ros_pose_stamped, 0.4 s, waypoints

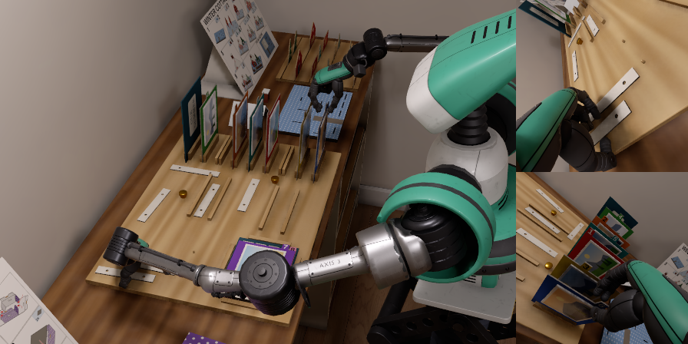R 454 -332 1005, 3 0 -100, 98 18 3, 15, tips 15 32 125, 24 62 126, 6 62 125, -10 40 66, -22 39 59. L 681 272 823, 29 8 -95, -23 97 1, 19, tips 17 -24 106, 17 -70 108, 7 -44 74, -10 -40 66, -21 -39 60. Base. Camera -58 1115 1923, 35 -72 -60, -90 -44 0
right_pose: {position: {x: 0.4536, y: -0.3318, z: 1.0050}, orientation: {x: 0.641, y: 0.768, z: 0.010, w: 0.013}}
right_gripper: {position: 0.0147}
right_thumb: {thumb_x: 0.0150, thumb_y: 0.0320, thumb_z: 0.1248}
right_index: {index_x: 0.0236, index_y: 0.0618, index_z: 0.1255}
right_middle: {middle_x: 0.0063, middle_y: 0.0616, middle_z: 0.1255}
right_ring: {ring_x: -0.0097, ring_y: 0.0401, ring_z: 0.0662}
right_little: {little_x: -0.0215, little_y: 0.0390, little_z: 0.0594}
left_pose: {position: {x: 0.6806, y: 0.2722, z: 0.8227}, orientation: {x: -0.114, y: 0.982, z: 0.022, w: 0.151}}
left_gripper: {position: 0.0185}
left_thumb: {thumb_x: 0.0173, thumb_y: -0.0235, thumb_z: 0.1063}
left_index: {index_x: 0.0168, index_y: -0.0702, index_z: 0.1079}
left_middle: {middle_x: 0.0066, middle_y: -0.0439, middle_z: 0.0739}
left_ring: {ring_x: -0.0097, ring_y: -0.0404, ring_z: 0.0662}
left_little: {little_x: -0.0212, little_y: -0.0389, little_z: 0.0598}
base: {forward: 0.0000, left: 0.0000, turn_left: 0.000}

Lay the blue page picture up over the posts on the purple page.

right_pose: {position: {x: 0.4551, y: -0.3316, z: 0.9799}, orientation: {x: 0.641, y: 0.768, z: 0.010, w: 0.013}}
right_gripper: {position: 0.0146}
right_thumb: {thumb_x: 0.0152, thumb_y: 0.0321, thumb_z: 0.1248}
right_index: {index_x: 0.0236, index_y: 0.0622, index_z: 0.1255}
right_middle: {middle_x: 0.0062, middle_y: 0.0613, middle_z: 0.1255}
right_ring: {ring_x: -0.0097, ring_y: 0.0403, ring_z: 0.0654}
right_little: {little_x: -0.0213, little_y: 0.0386, little_z: 0.0595}
left_pose: {position: {x: 0.6811, y: 0.2715, z: 0.8128}, orientation: {x: -0.116, y: 0.982, z: 0.021, w: 0.149}}
left_gripper: {position: 0.0187}
left_thumb: {thumb_x: 0.0173, thumb_y: -0.0236, thumb_z: 0.1070}
left_index: {index_x: 0.0168, index_y: -0.0703, index_z: 0.1079}
left_middle: {middle_x: 0.0066, middle_y: -0.0440, middle_z: 0.0739}
left_ring: {ring_x: -0.0097, ring_y: -0.0406, ring_z: 0.0662}
left_little: {little_x: -0.0210, little_y: -0.0389, little_z: 0.0599}
base: {forward: -0.0001, left: 0.0001, turn_left: 0.000}
